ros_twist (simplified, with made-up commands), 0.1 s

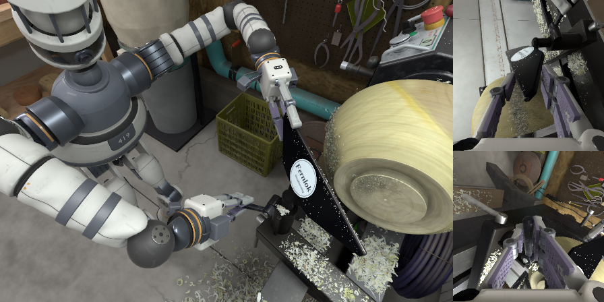R 523 -2 943, 14 82 -56, -29 57 77, 13. L 540 158 1063, 73 -62 -29, -22 20 -96, 42. Camera 679 -229 1459, -41 49 -77, 80 60 -4

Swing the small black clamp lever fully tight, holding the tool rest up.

right_twist: {linear: {x: 0.000, y: 0.000, z: 0.000}, angular: {x: 0.00, y: 0.00, z: 0.00}}
right_gripper: {position: 0.001}
left_twist: {linear: {x: 0.000, y: -0.005, z: 0.008}, angular: {x: 0.00, y: 0.00, z: 0.00}}
left_gripper: {position: 0.033}
